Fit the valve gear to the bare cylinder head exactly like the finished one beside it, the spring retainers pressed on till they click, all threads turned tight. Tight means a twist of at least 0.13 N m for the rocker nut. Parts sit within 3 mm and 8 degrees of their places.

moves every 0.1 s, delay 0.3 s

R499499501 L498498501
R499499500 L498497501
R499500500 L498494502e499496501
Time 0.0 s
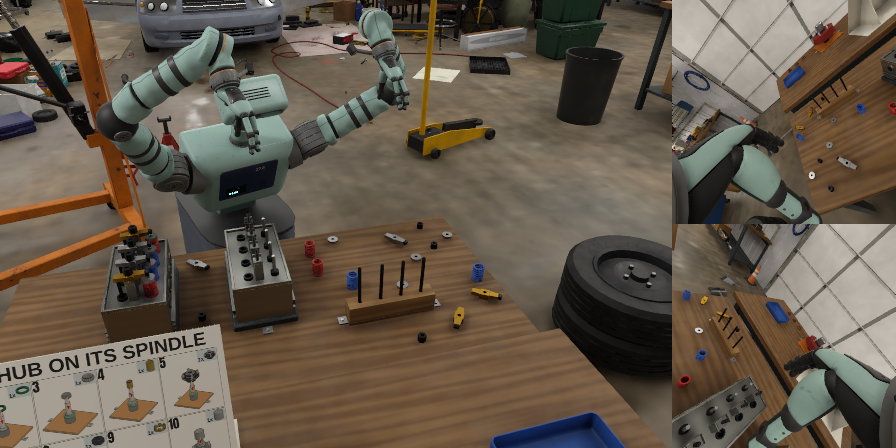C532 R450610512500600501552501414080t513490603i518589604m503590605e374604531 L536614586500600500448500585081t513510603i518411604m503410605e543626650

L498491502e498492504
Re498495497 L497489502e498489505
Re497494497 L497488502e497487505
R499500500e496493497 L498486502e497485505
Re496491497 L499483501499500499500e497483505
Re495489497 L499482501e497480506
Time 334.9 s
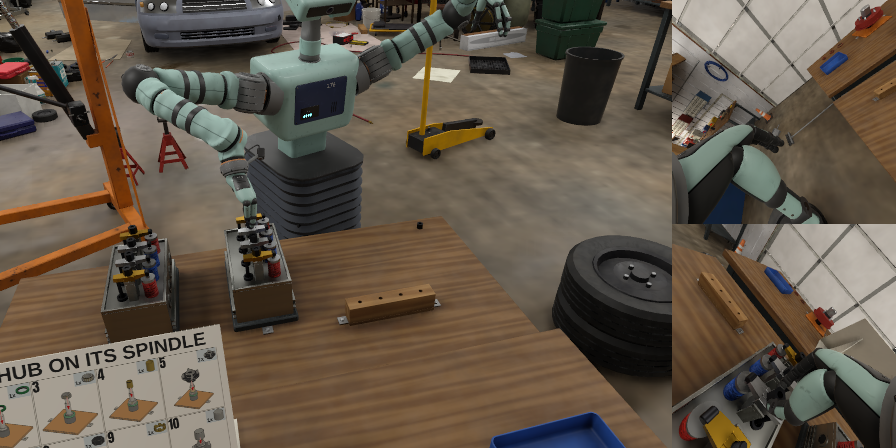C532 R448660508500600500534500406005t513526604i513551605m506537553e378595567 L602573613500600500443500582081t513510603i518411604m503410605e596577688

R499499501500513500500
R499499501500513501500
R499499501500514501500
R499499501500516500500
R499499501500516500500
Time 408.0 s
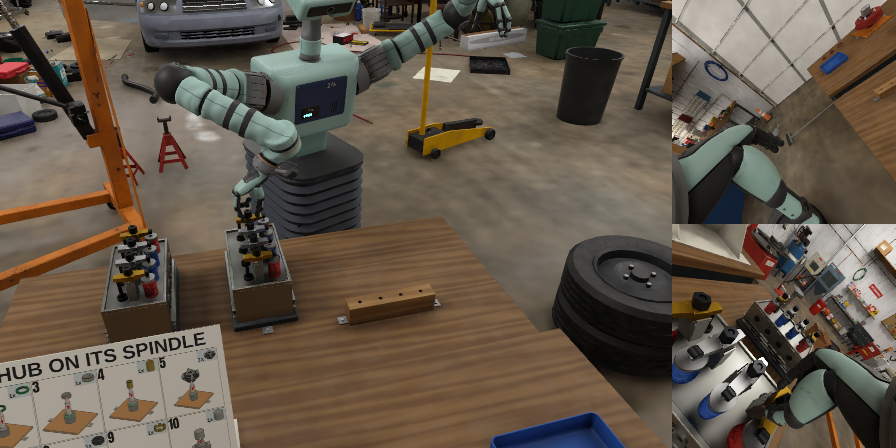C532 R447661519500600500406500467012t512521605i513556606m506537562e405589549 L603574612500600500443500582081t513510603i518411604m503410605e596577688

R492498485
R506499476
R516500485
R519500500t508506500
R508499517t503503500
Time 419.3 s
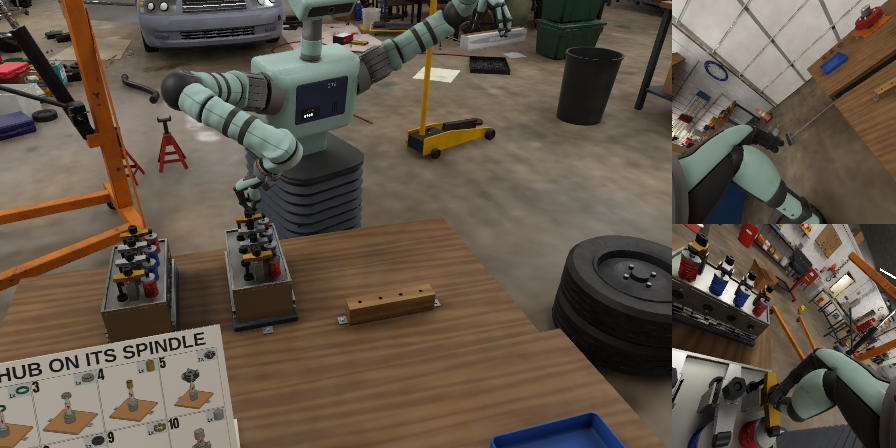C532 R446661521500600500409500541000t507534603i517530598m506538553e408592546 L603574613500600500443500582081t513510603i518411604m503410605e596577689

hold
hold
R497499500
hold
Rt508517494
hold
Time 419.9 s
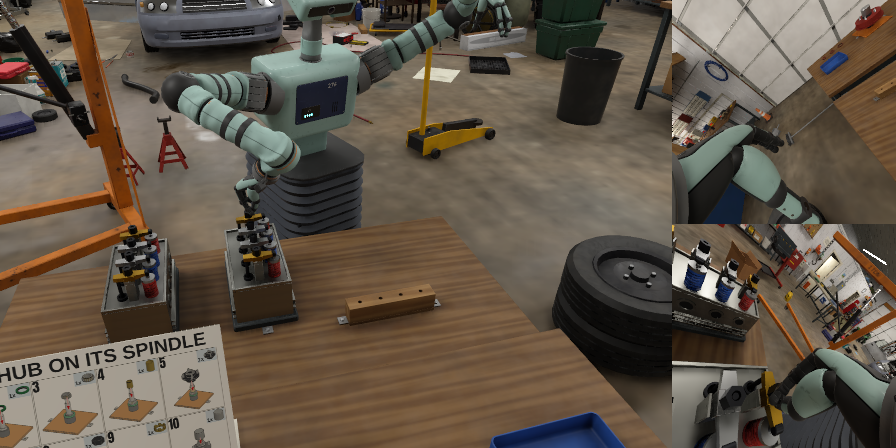C532 R446661521500600500415500552000t506535602i517529598m506538553e408593546 L603574613500600500443500582081t513510603i518411604m503410605e596577689

R496499501t508515494i500501500
Rt507505498i498510504m500499503
Rt507491501i497522506m500498506
Rt506484502i496528507m500499506
Rt507483502i496532508m500500505
Rt506488502i496536509m500501504
Rt502496500i495540508
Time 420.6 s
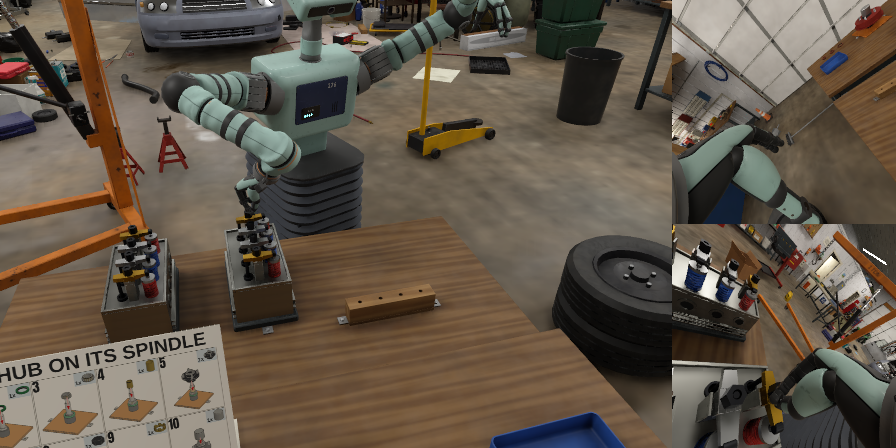C532 R446661521500600500415500553000t506535603i517531598m506537556e408593546 L603574613500600500443500582081t513510603i518411604m503410605e596577689

Ri495543507
Ri495546505
Ri495550504
Ri495551503
Ri495552503
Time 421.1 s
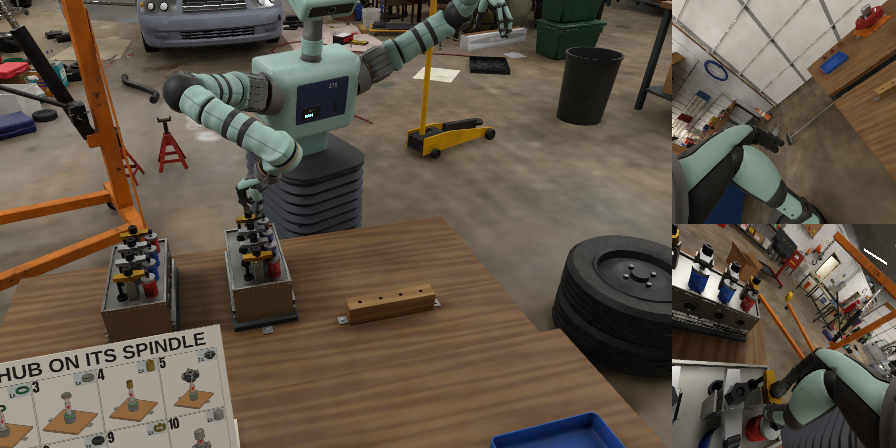C532 R447660520500600500415500552005t513520604i516538598m506537562e409593546 L603574612500600500443500582081t513510603i518411604m503410605e596577689

Ri495553503
hold
hold
R491503506
hold
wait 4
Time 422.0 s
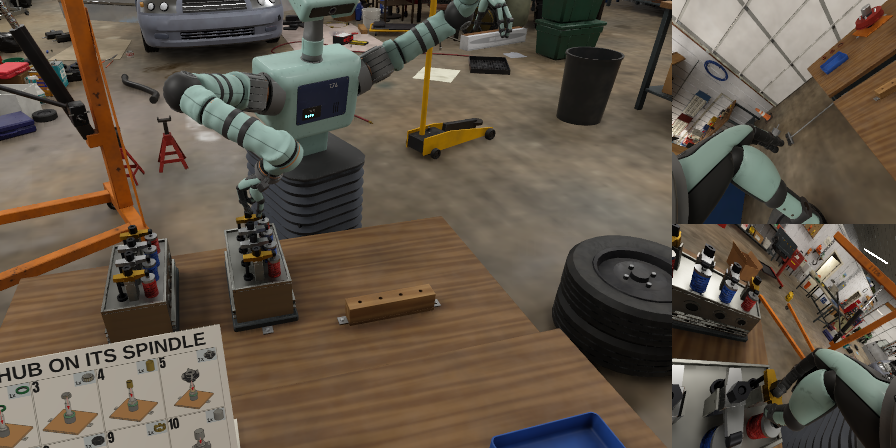C532 R448660520500600499415500552005t512520604i515540600m506537562e409593546 L603574612500600500443500582081t513510603i518411604m503410605e596577689

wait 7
Ri496553502
hold
hold
hold
Ri496553500
hold
hold
hold
hold
hold
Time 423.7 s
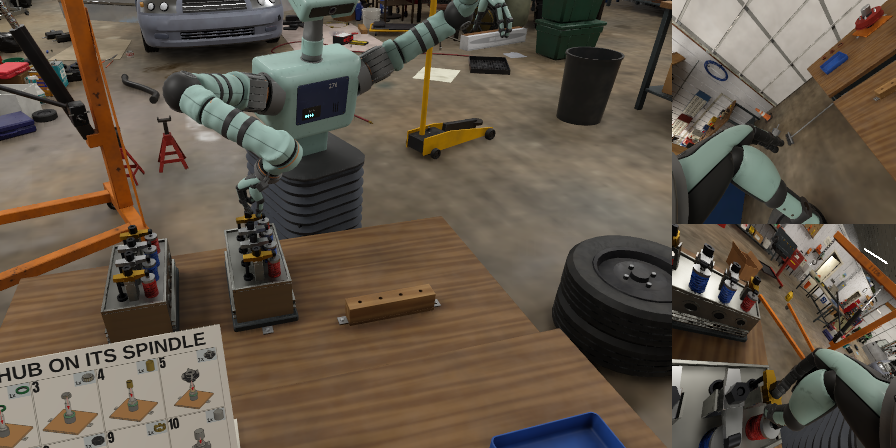C532 R447660520500600499415500552005t512520604i515538600m506537562e408593546 L603574612500600500443500582081t513510603i518411604m503410605e596577689

hold
hold
hold
Ri495554501
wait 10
R491503505
R490503505
hold
hold
hold
R485505507t500502500i495553502
R480506509501497500500
R481506508501481500500
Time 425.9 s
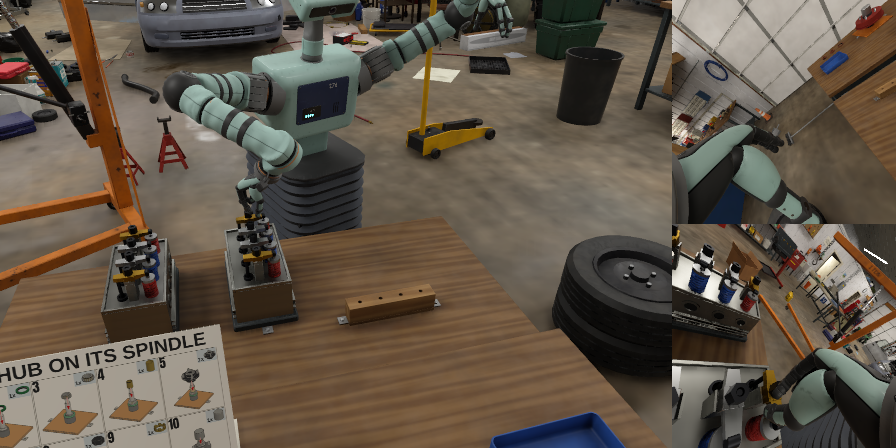C532 R447660520500600499415500552004t512520604i516538600m506537562e408593546 L603574613500600500443500582081t513510603i518411604m503410605e596577689

R484504505500464500500i494559506
R487503505500457500500
R488502506501457501500
R489502507501466501500t500501500
R490502508501478500500t500505500i494538513
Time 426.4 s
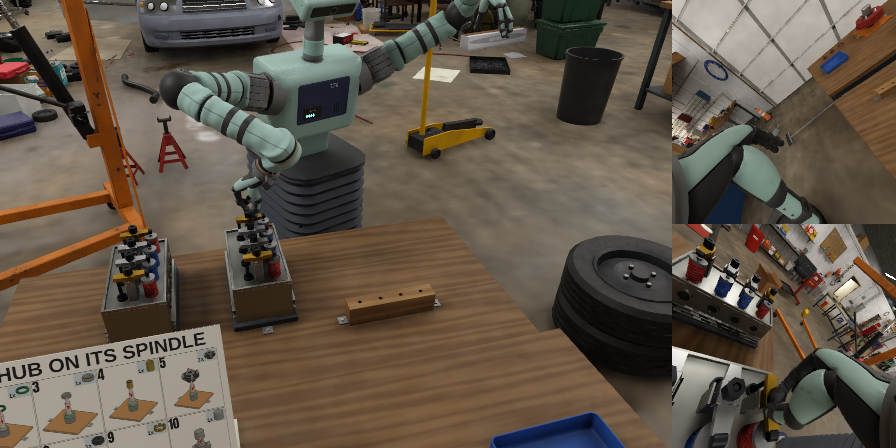C532 R445661521500600499403501525000t512521604i517529595m506537562e405591548 L604574613500600500443500582081t513510603i518411604m503410605e596577689

R489502509501489500500t500507500i496521512
Ri496517510
Rt500508500i497515510
Rt501511499i497516509
Rt501513499
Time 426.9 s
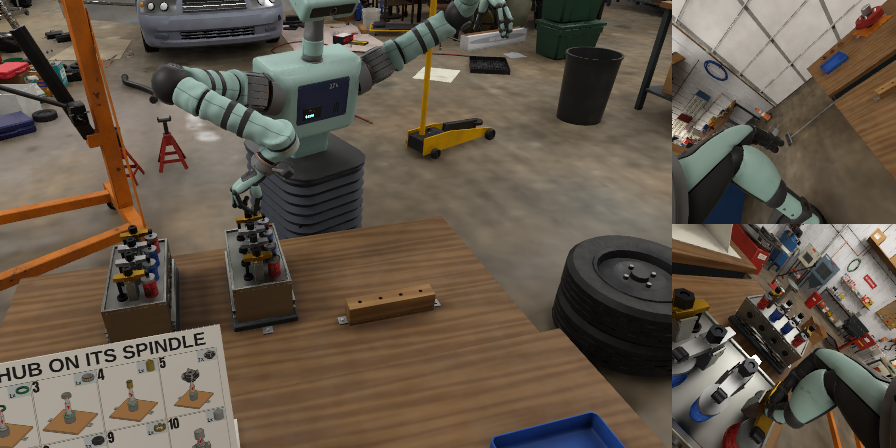C532 R445661520501600499404500473000t512522605i517528596m506537562e401589551 L604574612500600500443500582081t513510603i518411604m503410605e596577689

R492502510501499501500t501515498
Rt501516498
Rt501516498
Rt502514498i497516508
R491502510t502516497i497514507
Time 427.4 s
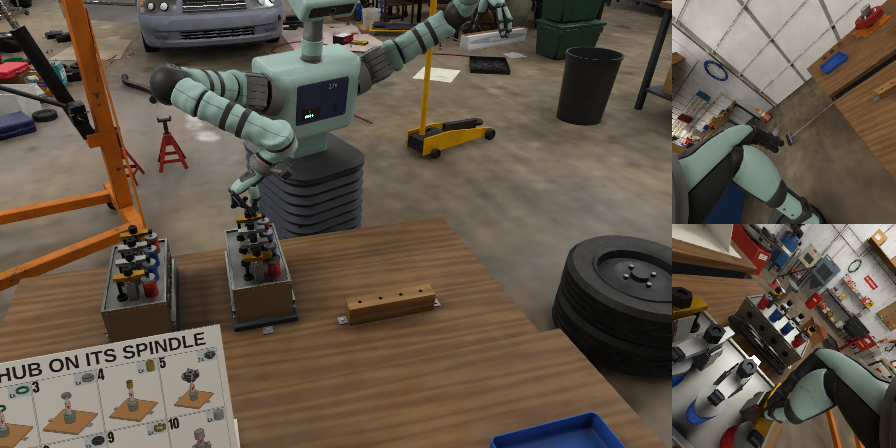C532 R444661520500600499404500472000t511520606i518524597m506537562e400589551 L603574612500600500443500582081t513510603i518411604m503410605e596577689

R491502510501501500500
R491502510501507500500m500499499
R491502510501514501500
R491502509501517501500t503517496i497514507
R491502509501518500500
R492502508500518500500t506533488i500497498m500500497
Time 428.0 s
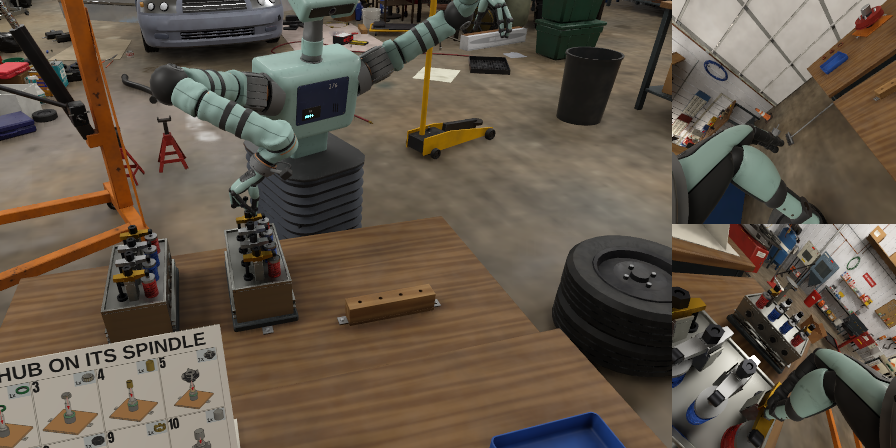C532 R444661520501600499403501477000t510521607i518524597m506537562e401590551 L603574612500600500443500582081t513510603i518411604m503410605e596577689

R492501507500517501500
R492501506500511501500
Rt507530489m500500497
hold
hold
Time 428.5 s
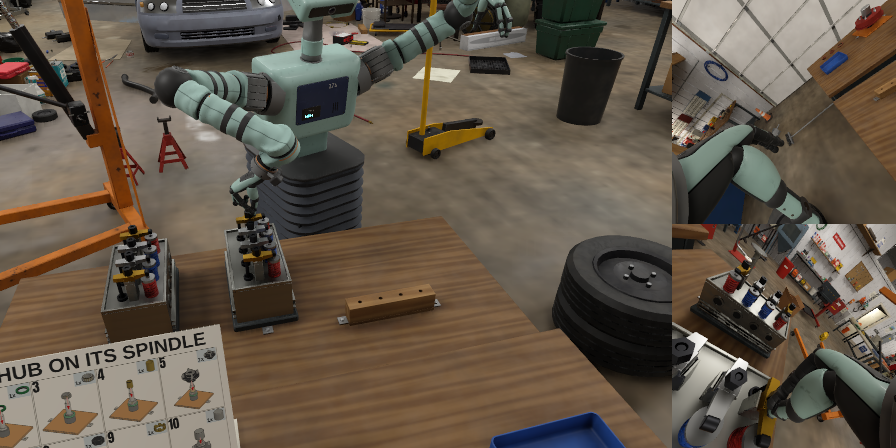C532 R444661521501600499400501510000t508524606i518522595m506536559e404591549 L603574613500600500443500582081t513510603i518411604m503410605e596577689

R496499501500500500500m500500497
hold
Ri501498499
R495499501m500501499
Rt507526491i500499500
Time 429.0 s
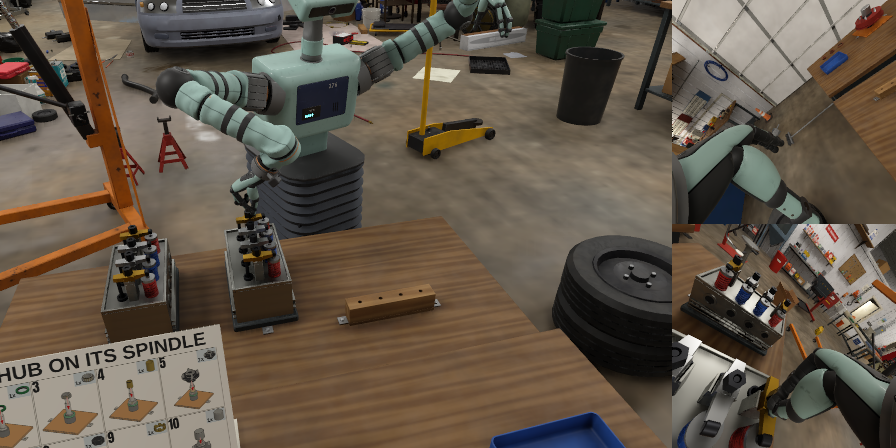C532 R444661521500600499401501514000t508526605i517523596m506536555e405591548 L603574613500600500443500582081t513510603i518411604m503410605e596577689

Rt506515495i498510504m500500503
Rt505500499i496526508m500500506
Rt505493499i495534508m500500507
Rt506493499i495539509
Rt506493500i494544510m499500504
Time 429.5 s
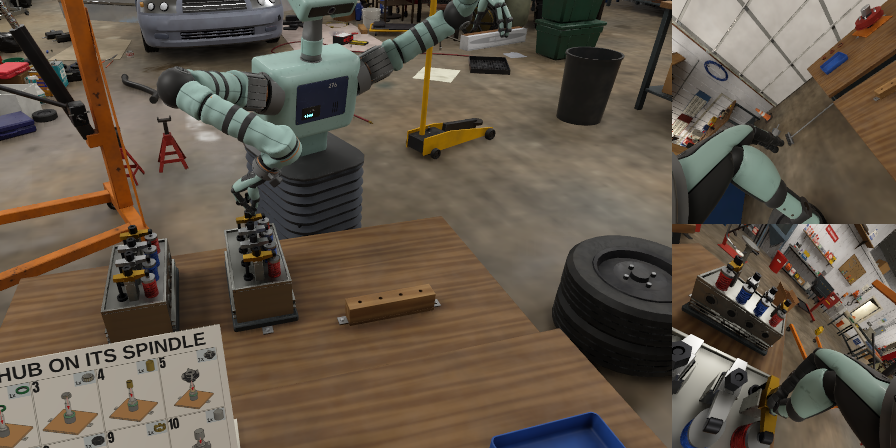C532 R444661521500600499401500514000t507527605i517524597m506537554e405591548 L603574613500600500443500582081t513510603i518411604m503410605e596577689

Rt503497500i494548510
Ri494552509
Rt499501500i494553508
Ri494554507
Rt500501500i495556507
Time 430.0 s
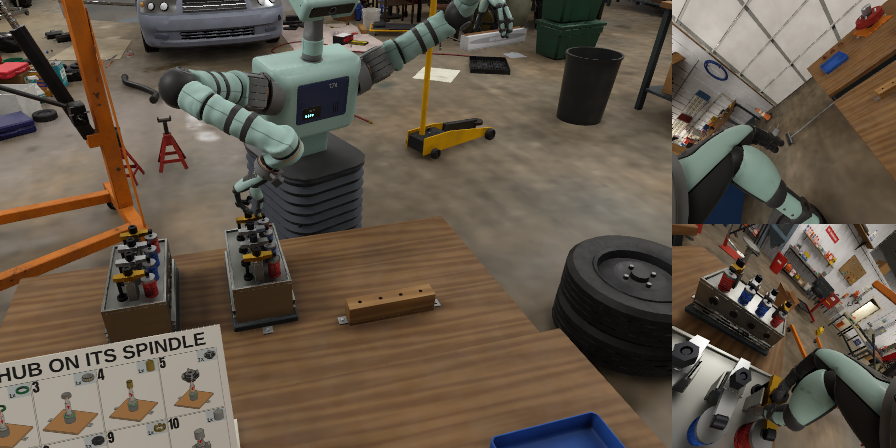C532 R446661520500600499401500513003t513519604i517533595m505537562e406591548 L604574612500600500443500582081t513510603i518411604m503410605e596577689

Ri494558506
hold
Ri494558505
hold
hold
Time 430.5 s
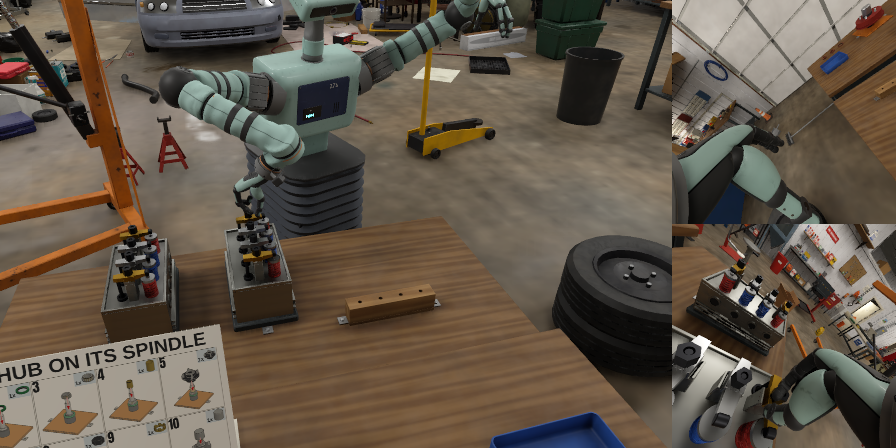C532 R446661520500600499401501513002t513520604i516534597m505537562e406591548 L604574612500600500443500582081t513510603i518411604m503410605e596577689

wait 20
Ri493559504
hold
hold
hold
hold
hold
Ri494560504
hold
hold
hold
hold
hold
hold
hold
hold
hold
R487503507
R485503508
R486503508
hold
hold
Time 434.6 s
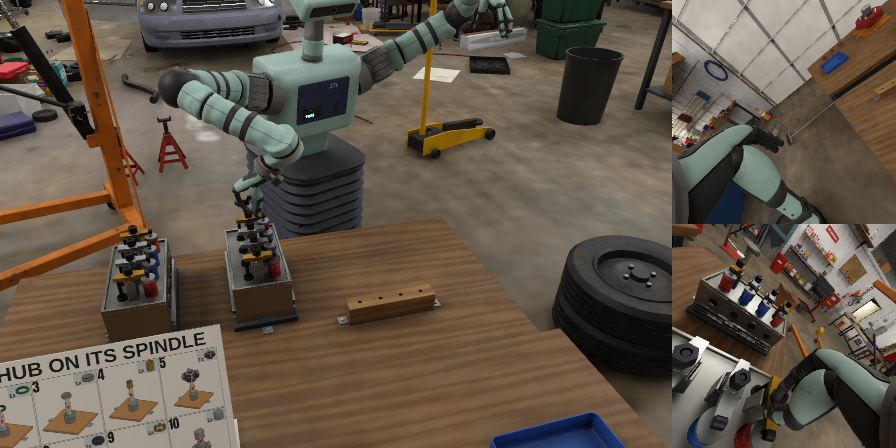C532 R445661520501600499401501513001t513520604i517531596m505537562e405591548 L604574612500600500443500582081t513510603i518411604m503410605e596577689

hold
hold
R489502507502500500500
hold
hold
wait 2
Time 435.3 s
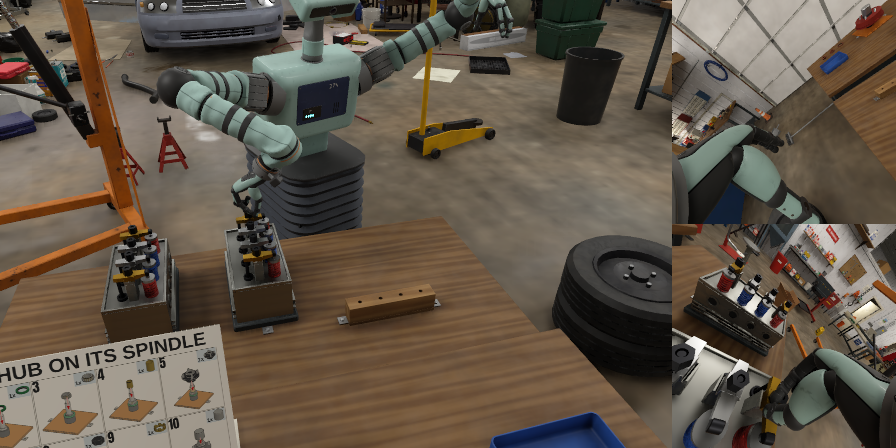C532 R445661521500600499401501513000t513520604i517529595m505537562e404591548 L604574612500600500443500582081t513510603i518411604m503410605e596577689

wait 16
R491501506
R493501504
R494499503
R494497503
R493495503
R491492503
R490490505500501500500
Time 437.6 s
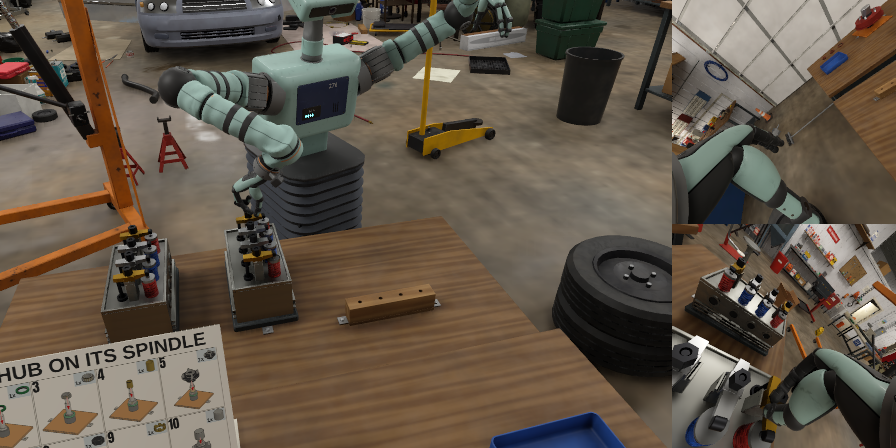C532 R445661520500600500401500513001t513520604i517532597m505537562e405591548 L603574613500600500443500582081t513510603i518411604m503410605e596577689

R493496503i497536498
Ri501484501
Ri502471503
Ri502474502
hold
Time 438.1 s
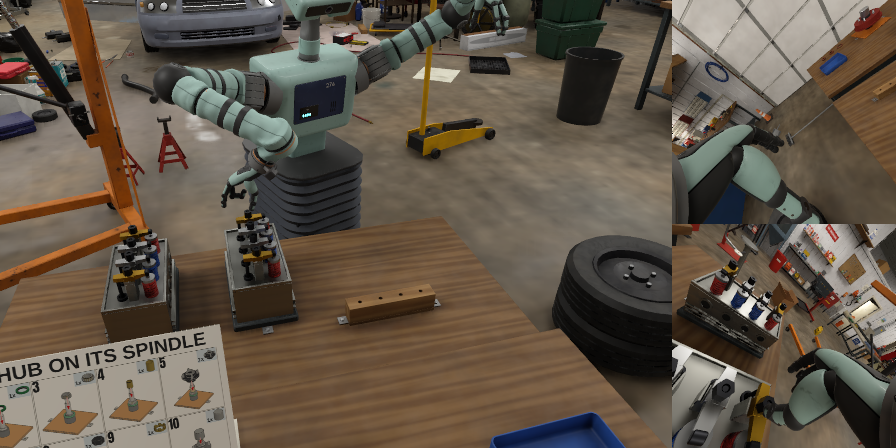C532 R442657522501600500401501514030t513520604i511589603m505537562e404589549 L601573613500600499444501583081t513510603i518411604m503410605e596577689

hold
hold
R498498502
R498498501
hold
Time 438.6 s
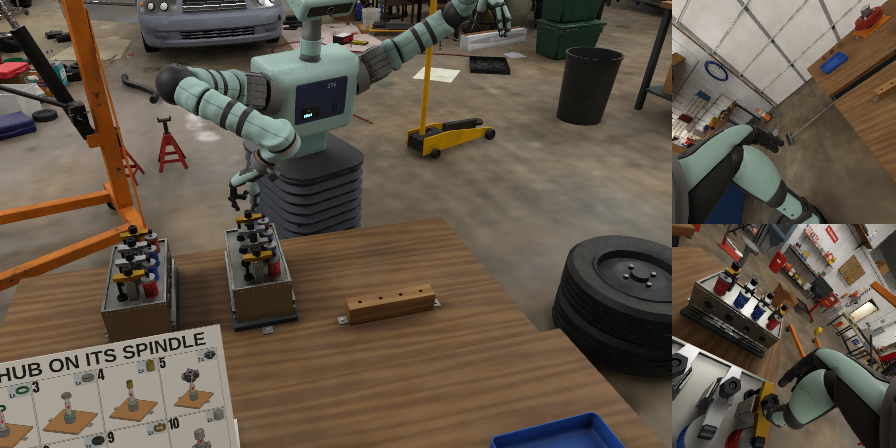C532 R444657521500600500401500514015t513520604i513560606m505537562e405589549 L602573613500600500443500582081t513510603i518411604m503410605e596577689

hold
hold
hold
R502498503500493500500
R504499504500485500500
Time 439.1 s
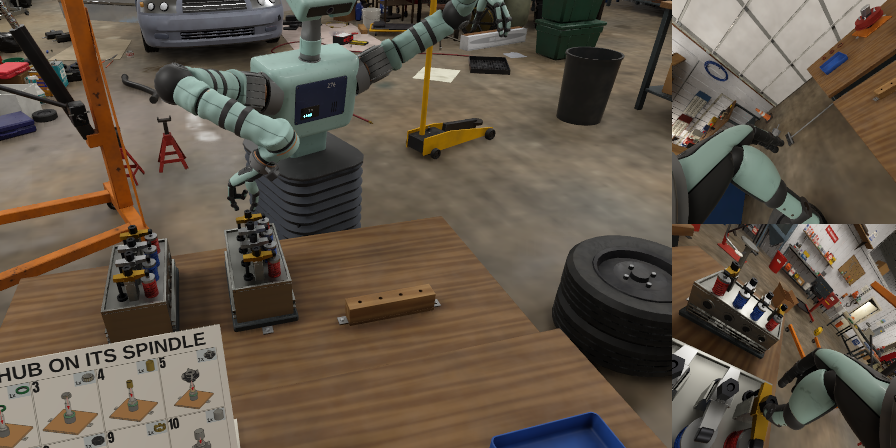C532 R443657521500600500401500514015t513520604i513560606m505537562e405589549 L602574612500600500443500582081t513510603i518411604m503410605e596577689

R503500503500483500500
R501501502500482500500
R500503502499482500500
R499505501499483500500
R499505501500489500500
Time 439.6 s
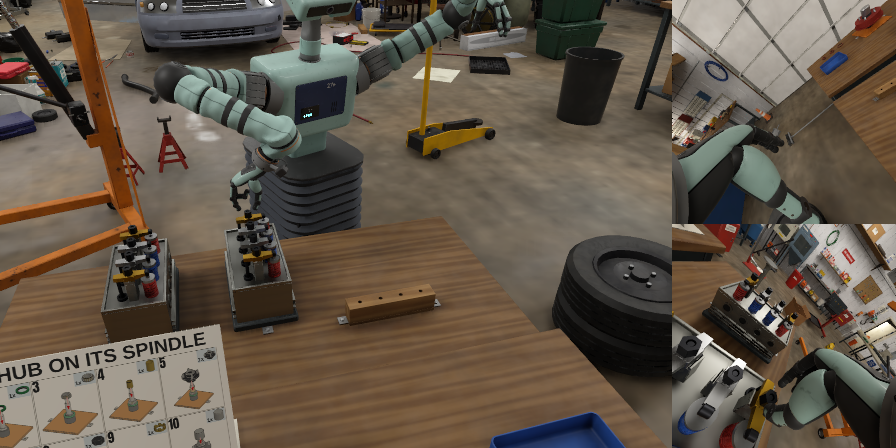C532 R445657522500600500400500492015t513520604i513560606m505537562e404588549 L602573613500600500443500582081t513510603i518411604m503410605e596577689

R499505501500495500500
R499503501
R500501500
hold
hold
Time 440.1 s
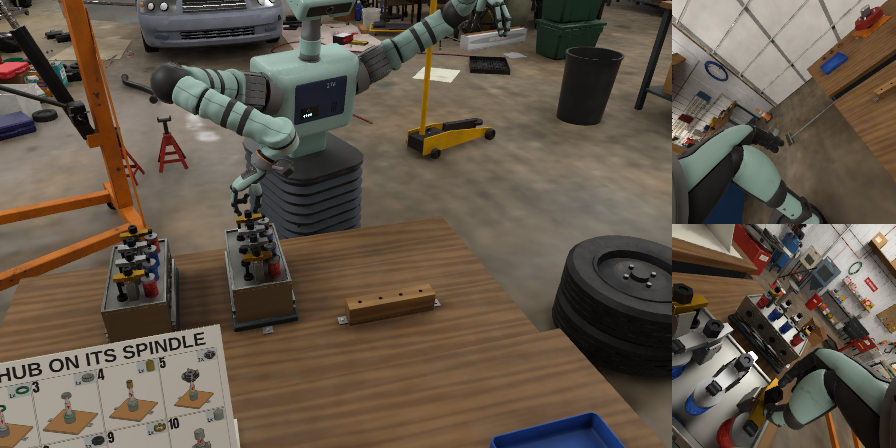C532 R444661522500600500404500471015t513520604i513560606m505537562e402589550 L602573613500600500443500582081t513510603i518411604m503410605e596577689

hold
hold
hold
R500499500
R501499500
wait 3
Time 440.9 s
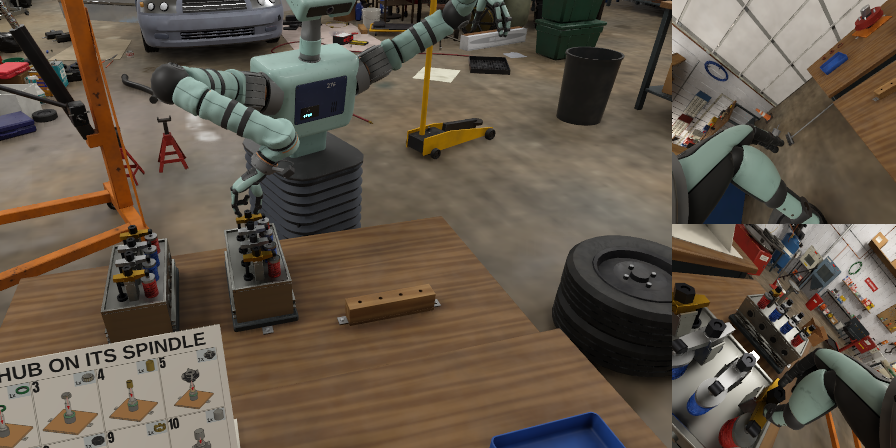C532 R445661522500600500404500471015t513520604i513560606m505537562e402589550 L602573613500600500443500582081t513510603i518411604m503410605e596577689

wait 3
R498498501t500499500i500498499
R498498502t500508498i501489497m500500499
Rt500501500i500497500m501500500
R499499501t500506499i500494499
Rt501514496i502487496m500500498
Rt503526490i504475489m500500497
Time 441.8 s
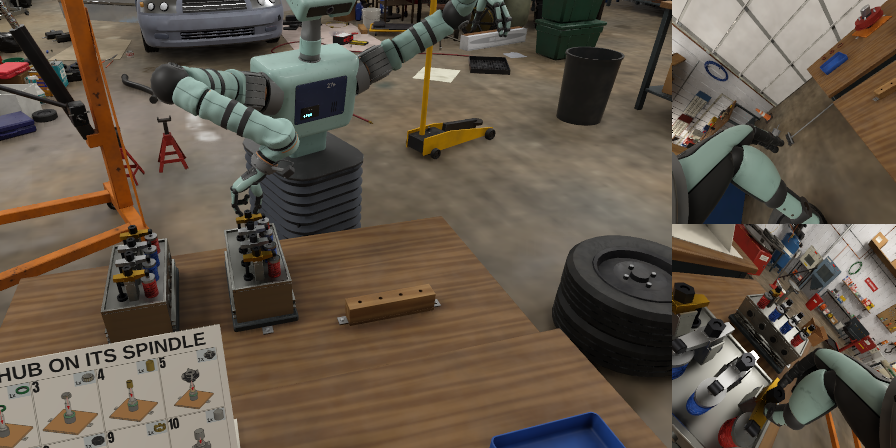C532 R445661522500600500404500471009t513523604i513554604m505537562e402589550 L602573613500600500443500582081t513510603i518411604m503410605e596577689

Rt504530486i506471485
Ri505472485m500500497
Rt503530485i505472484
Rt504530485m500500497
hold
Rm500500497
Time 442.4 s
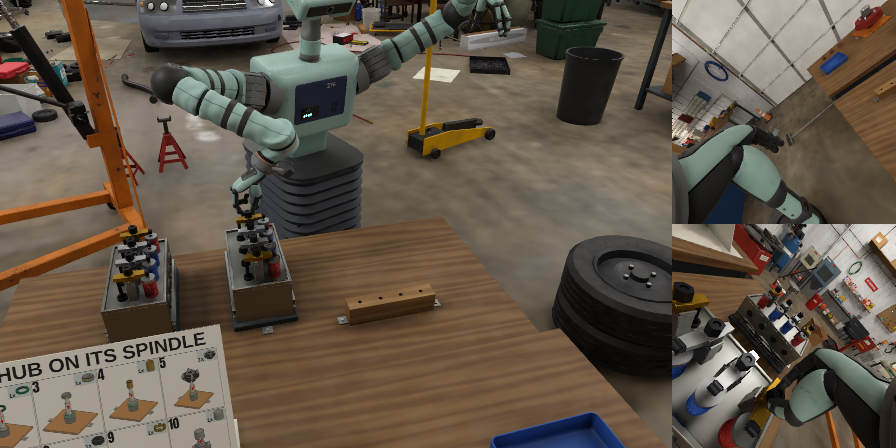C532 R444661522500600500404500471003t513528603i513551604m505537558e402589550 L602573613500600500443500582081t513510603i518411604m503410605e596577689

hold
R499498501500501500500
R499498501500507500500m500501498
R500498501500514500500
R500498501500518500500
R499498501500519500500
R499498502500518500500
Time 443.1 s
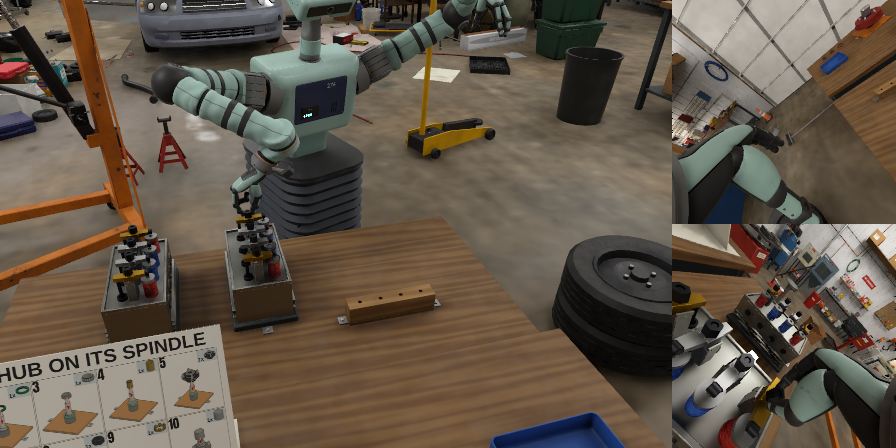C532 R444661522500600500403500476003t513528603i514551604m505537554e403589550 L602574613500600500443500582081t513510603i518411604m503410605e596577689

R499498503500517500500
R499498503500510500500
R500498503500503500500t510529485i504472485
hold
Rt512530485
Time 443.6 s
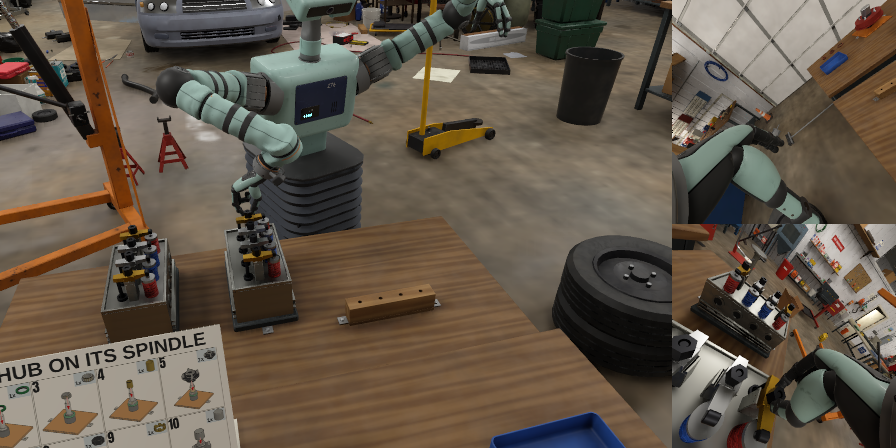C532 R444661522500600500400500510003t508528603i515550604m505538553e406591548 L602574612500600500443500582081t513510603i518411604m503410605e596577689

R500498503500501500500
R500498503500503500500
R500498504501505500500
R500498504501506500500t512530484i504473485
R500498504500505500500
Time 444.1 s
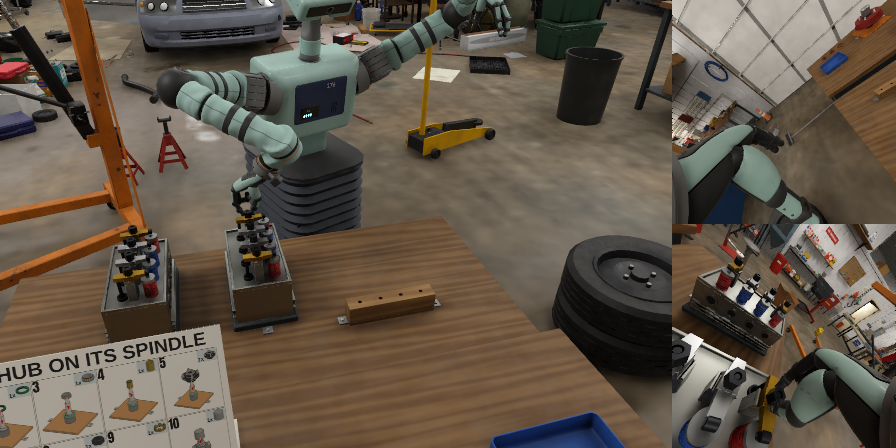C532 R444661522500600500401500513003t508528603i515550604m505538553e406591547 L602573612500600500443500582081t513510603i518411604m503410605e596577689

R500498505t513531484
hold
hold
R500498502500500500500t514531483
hold
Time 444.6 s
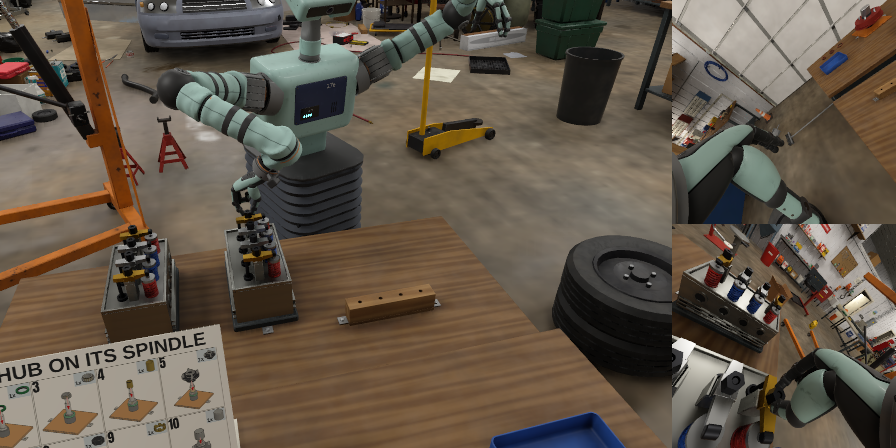C532 R444661522500600500402500521003t508528603i515550604m505538553e406591547 L602573612500600500443500582081t513510603i518411604m503410605e596577689

hold
hold
R500498501t515531483
hold
hold
hold
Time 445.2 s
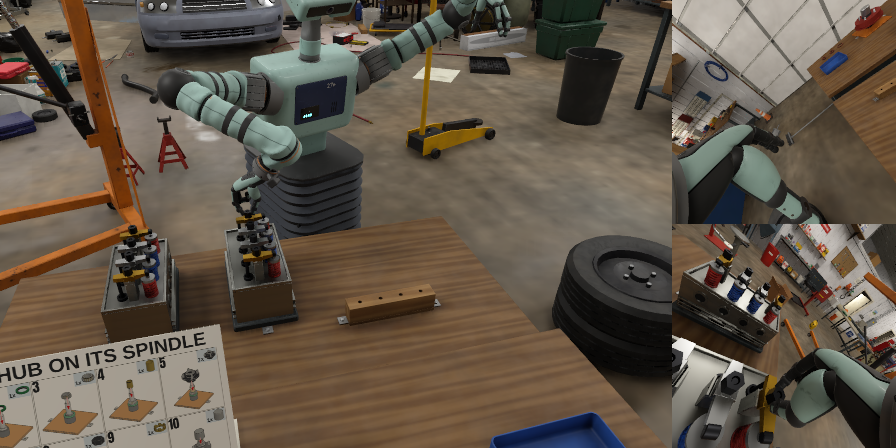C532 R444661522500600500402500521003t508528603i515550604m505538553e406591547 L602573612500600500443500582081t513510603i518411604m503410605e596577689

Rt515530484i504474486
Rt509516495i501487495
Rt500499500i501500500
Ri500501500
Rt500498500i500501500
Rt501498500i500501500
Rt501497500i500502500
Rt501496500i500503500
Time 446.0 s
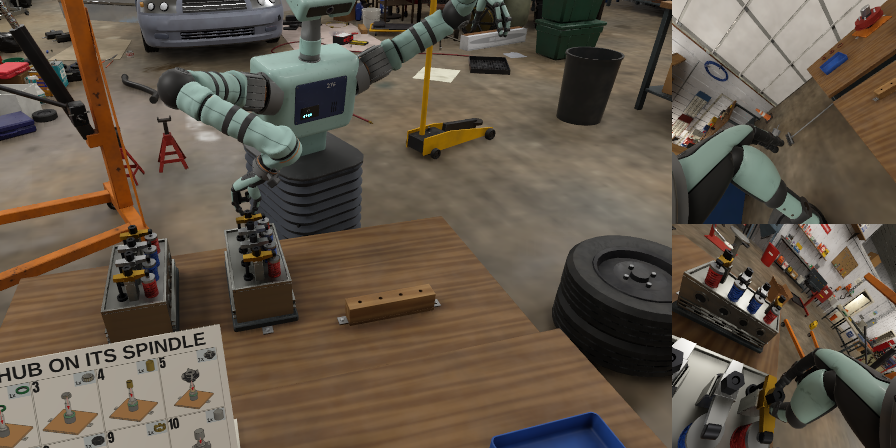C532 R444661522500600500402500521006t508526603i515552605m505538553e407591547 L602573613500600500443500582081t513510603i518411604m503410605e596577689

Rt500498500i500503500
Rt501498500m500500501
R499499501t502498500i499501500m500499504
Rt503498501i498501500m500498506
Ri498502500m500499506
Rt502499501m500500505
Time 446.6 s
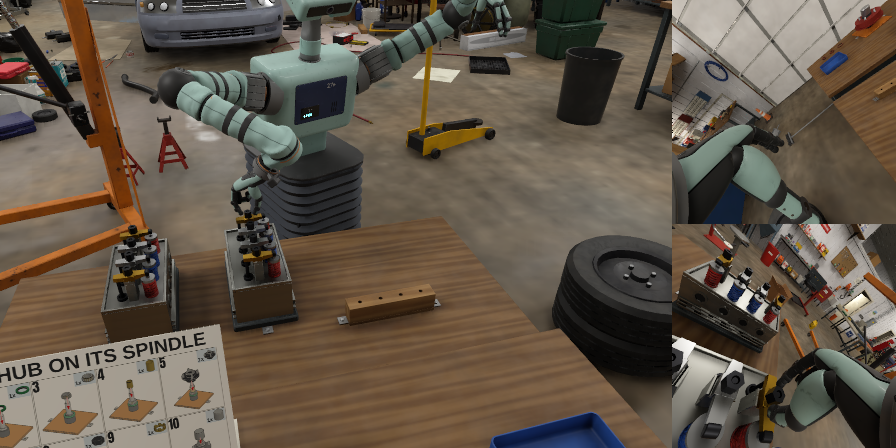C532 R445661522500600500402500521012t509522603i515556605m505538553e407591547 L602573613500600500443500582081t513510603i518411604m503410605e596577689

Rm500501504
Rm500500502
R500493502t501500500m500500501
R500484504t501499500i500502500
R500477504t501493500i500507500
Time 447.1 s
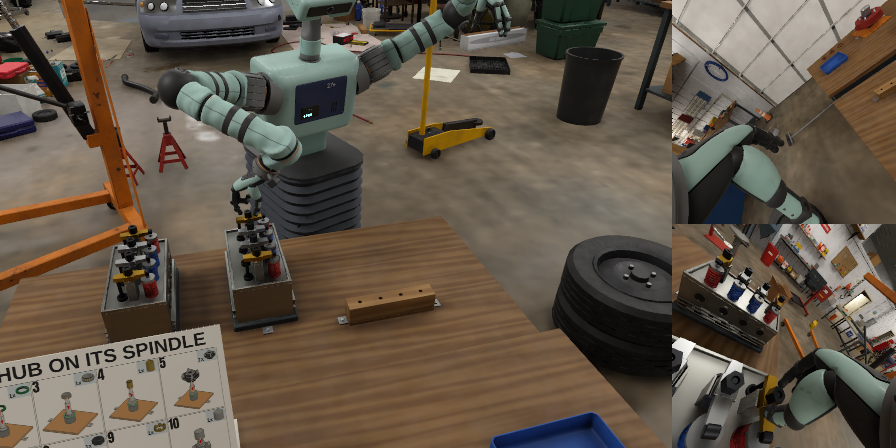C532 R444661522500600500402500521015t512520604i513558605m505537561e407591547 L602573613500600500443500582081t513510603i518411604m503410605e596577689

R499473503500499500500t500488500i499512500
R497475504500495500500t500484500i500516500
R496482506500491500500t500484500i500516500
R494487508500488500500t500488500
R493488510500485500500
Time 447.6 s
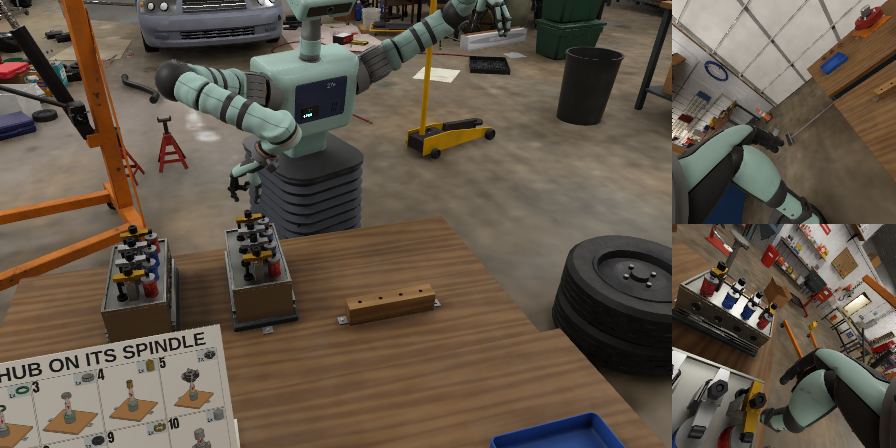C532 R444651523500600500402500519027t513512605i513567605m506536562e405587549 L602573613500600500443500582081t513510603i518411604m503410605e596577689

R492488511500484500500
R492488511500483501500
R493489511500483501500
R493489511500484500500
R494490509500486500500
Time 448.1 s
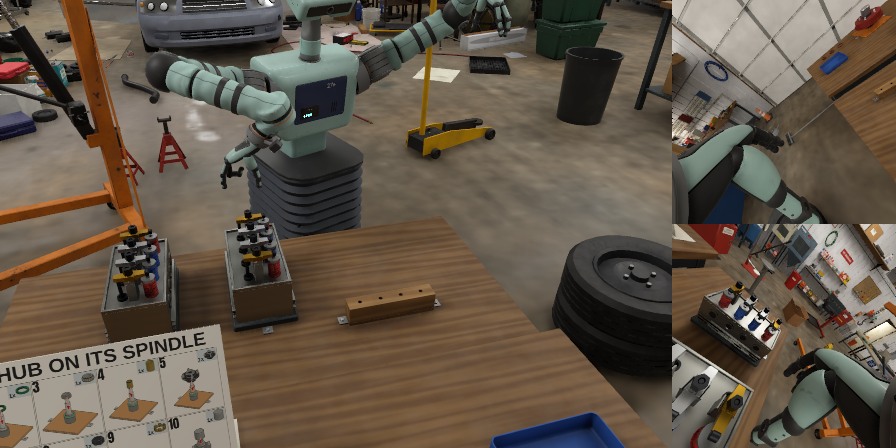C532 R441644528501600500400500493048t513498605i513580605m506536562e399584555 L602573613500600500443500582081t513510603i518411604m503410605e596577689

R494491508501489500500
R496493506501492500500
R497495504500494500500
hold
R499498501500499500500
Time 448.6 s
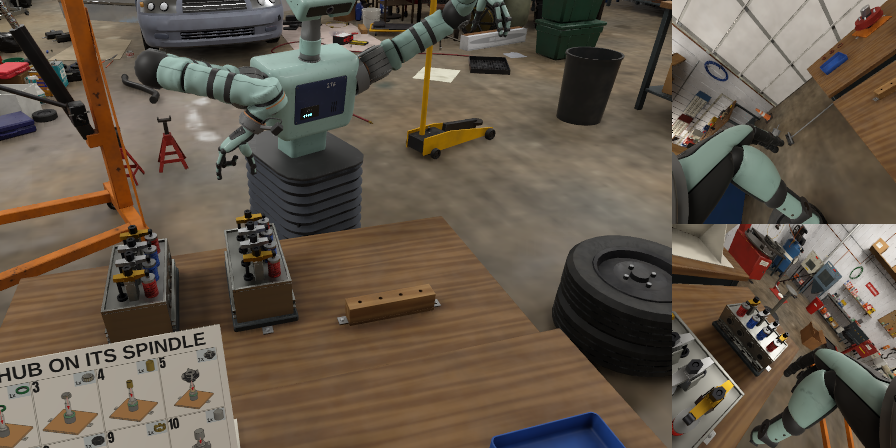C532 R438639533500600500406501466048t513498605i513580605m506536562e391584560 L602573613500600500443500582081t513510603i518411604m503410605e596577689

R499498501
hold
hold
hold
hold
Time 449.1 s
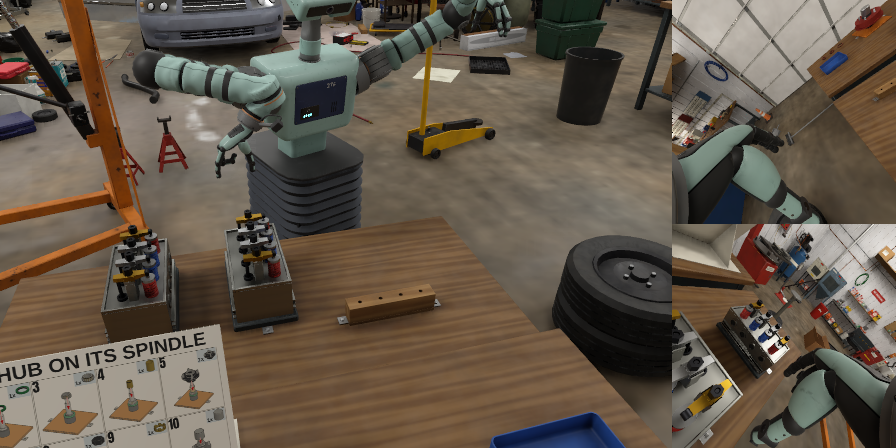C532 R438639533500600500407500462048t513498605i513580605m506536562e389584562 L602574613500600500443500582081t513510603i518411604m503410605e596577688

hold
hold
hold
hold
hold
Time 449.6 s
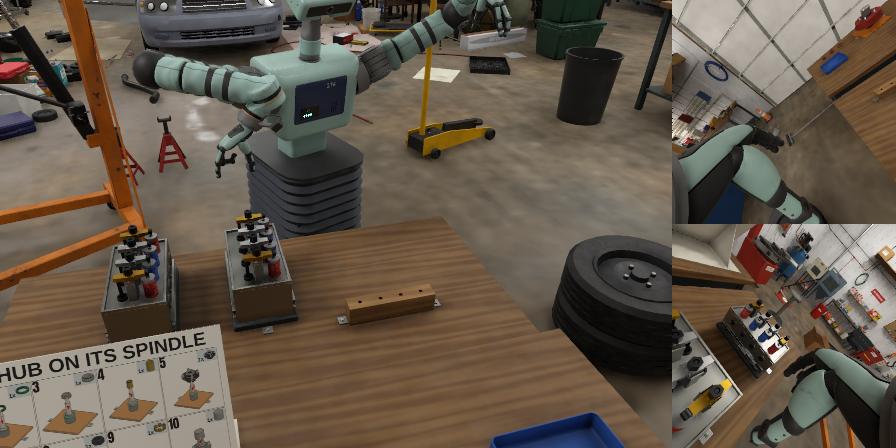C532 R438639533500600500407500462048t513498605i513580605m506536562e389584562 L602573613500600500443500582081t513510603i518411604m503410605e596577689

done
